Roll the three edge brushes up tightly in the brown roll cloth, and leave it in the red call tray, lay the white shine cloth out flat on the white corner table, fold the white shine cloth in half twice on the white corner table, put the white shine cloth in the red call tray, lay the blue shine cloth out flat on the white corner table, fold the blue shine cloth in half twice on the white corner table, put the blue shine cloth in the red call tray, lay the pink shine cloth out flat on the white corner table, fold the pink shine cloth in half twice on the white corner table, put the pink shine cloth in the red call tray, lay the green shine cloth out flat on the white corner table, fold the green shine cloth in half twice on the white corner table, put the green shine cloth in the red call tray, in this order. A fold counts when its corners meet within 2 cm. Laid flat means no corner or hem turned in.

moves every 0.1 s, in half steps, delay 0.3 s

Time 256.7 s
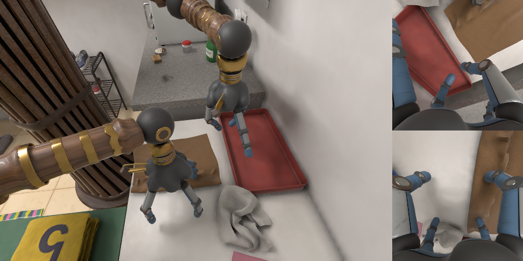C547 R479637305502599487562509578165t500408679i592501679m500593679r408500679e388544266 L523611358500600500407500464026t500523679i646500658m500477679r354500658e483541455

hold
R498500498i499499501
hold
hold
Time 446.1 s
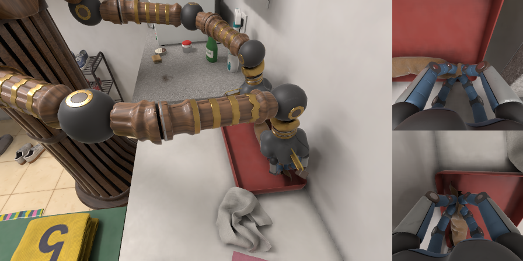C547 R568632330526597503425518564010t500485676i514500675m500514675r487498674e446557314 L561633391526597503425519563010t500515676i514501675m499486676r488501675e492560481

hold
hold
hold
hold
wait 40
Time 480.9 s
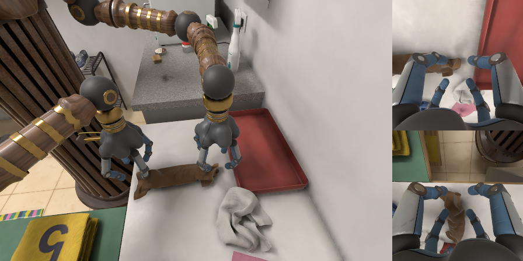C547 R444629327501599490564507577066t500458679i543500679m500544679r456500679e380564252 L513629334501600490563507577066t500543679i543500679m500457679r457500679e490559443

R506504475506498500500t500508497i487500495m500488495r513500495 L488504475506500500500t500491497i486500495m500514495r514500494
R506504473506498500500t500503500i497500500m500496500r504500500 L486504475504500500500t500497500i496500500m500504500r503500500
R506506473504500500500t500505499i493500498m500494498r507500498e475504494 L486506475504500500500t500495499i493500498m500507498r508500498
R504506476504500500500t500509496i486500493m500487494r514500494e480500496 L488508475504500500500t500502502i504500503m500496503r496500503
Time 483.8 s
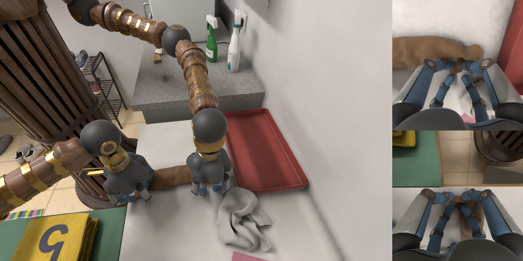C547 R447643312501600500563499578030t500475679i525500679m500525679r476500679e364572249 L507643319500600500563500578031t500525679i525500679m500475679r474500679e480563420

Rt500505500i495500500m500496501r506500500 Lt500495500i496500501m500505500r505500500
Rt500505500i495500500 Lt500495500i496500500m500505500r505500500
Rt500505500i495500500m500496500r505500500 Lt500495500i495500500m500506500r505500500
Rt500505500i494500500m500495500r506500500 Lt500495500i495500500m500506500r506500500
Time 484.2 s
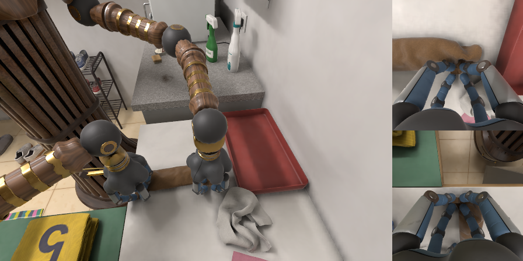C547 R447643312501600500563499578019t500481679i518500679m500520678r482500679e364572249 L507643319500600500563500578019t500519679i520500679m500480679r480500679e480563420

Rt500505500i494500500m500495500r506500500 Lt500494500m500506500r506500500
Rt500506499i493500499m500495500r504500499 Lt500494499i495501500m500506499r506500499
Rt500507498i492500498m500494499r502500498 Lt500493499i500501500m500507499r506500499
Rt500504498i495500498m500497499r504500498 Lt500498499m500509500r507500499
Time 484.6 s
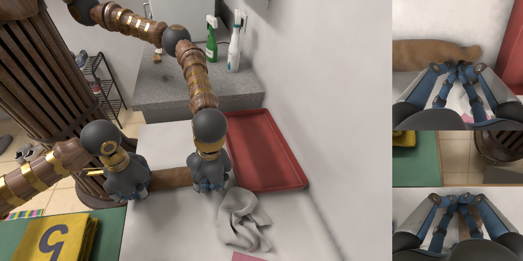C547 R447643312501600500563499578010t500486680i514500680m500515679r486500680e364572249 L507643319500600500563500578008t500513680i515499679m500486680r485500679e480563420

R500504500t500511494i485500491m501486492r517499492 Li500501499m500509500r507500500
Rt500518489i474500483m501476484r527499484 Lm500507499r508500500
Rt500524485i466500476m501468478r534499477 Lt500496498i497500499m500505497r509499499
Ri467500477 Lt500488493i486499492m500516490r516499489
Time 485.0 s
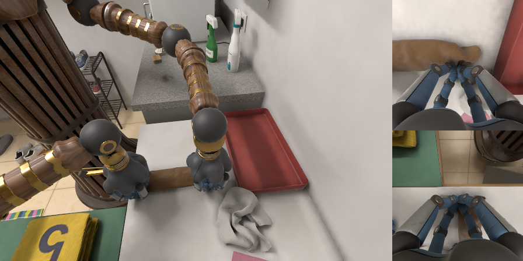C547 R447642312501600500563499578008t500487681i513500681m499514680r487501680e364572249 L507642319500600500563500578002t500511680i516500680m500490682r489500681e480563420

Rm501470479 Lt500481489i475500485m498528482r526499480
Lt500476485i469500479m498536475r533499473
Ri469501478 Lt500478486r533499475
hold
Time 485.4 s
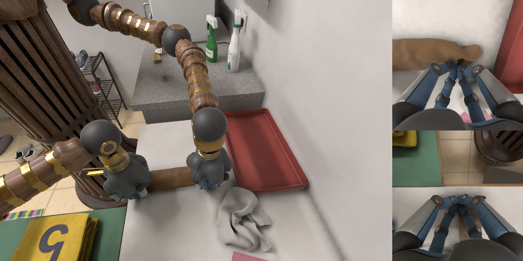C547 R447643312500600500563500578004t500489680i510499680m499512679r489502680e364572249 L507642319500600500563500578000t500511680i515501679m502491682r491501682e480563420

hold
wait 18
R498500504 L500502506
R496498504 L502500506
R496494502 L504496504
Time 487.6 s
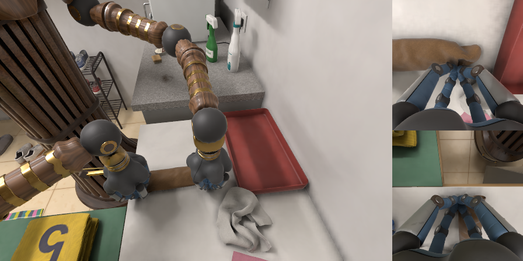C547 R447643312500600500563500578004t500489680i510499680m499512679r489502680e364572249 L507642319500600500563500578000t500510679i513501678m501492681r490500681e480563420

R496490502 L504492504
R494486502 L504486504
R494484504 L504484504
R496484504e502488498 L506484504
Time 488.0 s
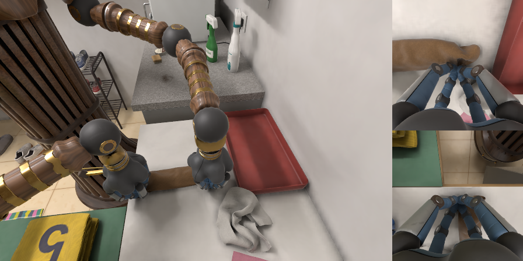C547 R447642312500600500563500578004t500489679i510499680m498512679r489502680e364572249 L508642319500600500563500578000t500510679i513501678m501492681r491500681e481563420

R496486502 L506486504
R496486502 L506486502
R494486502 L506486502
R494486502 L504486502
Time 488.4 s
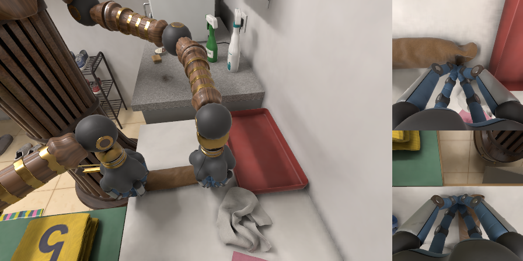C547 R446639312500600500563500578004t500489679i510499680m498512679r489502680e363569249 L510639319500600500563500578000t500510679i513501678m501492681r491500681e481561420

R496488502 L504488504
R496492502 L504490504
R498494502
R498496502 L500496502
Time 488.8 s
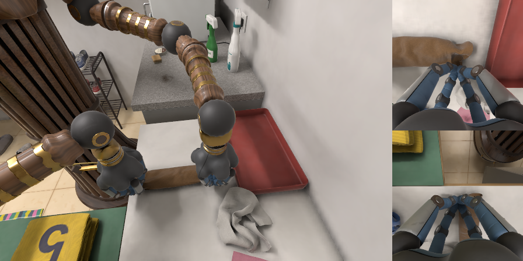C547 R445636312500600500563500578004t500489679i510499680m498512679r489502680e363568248 L511636319500600500563500578000t500510679i513501678m501492681r491500681e481560419

hold
hold
hold
hold
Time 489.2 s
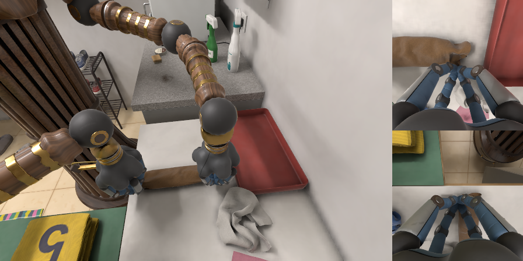C547 R445635312500600500563500578003t500489679i510499680m498512679r489502680e363568248 L512636319500600500563500578000t500510679i513501678m501492681r491500681e481560419

hold
hold
hold
hold
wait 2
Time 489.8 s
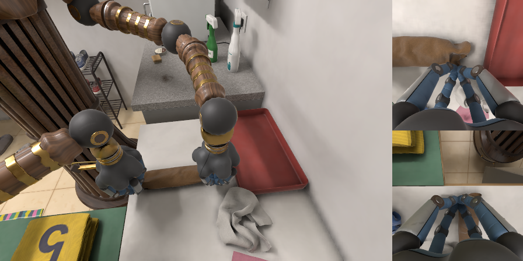C547 R445635312500600500563500578003t500489679i510499680m498512679r489502680e363568248 L512636319500600500563500578000t500510679i513501678m501492681r491500681e481560419

hold
hold
Rt500521486
hold
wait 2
